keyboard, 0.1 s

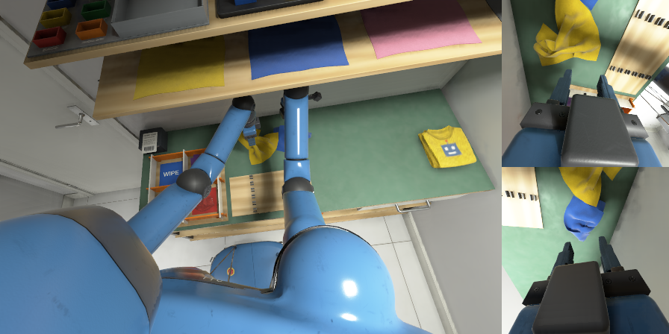R 72 801 533, -2 98 17, -44 -17 88, 50. L -95 856 492, 0 100 0, 18 0 -98, 50. Base. Camera 1044, -10 92 38, 99 11 0

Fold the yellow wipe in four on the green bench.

R> f1 L> f1
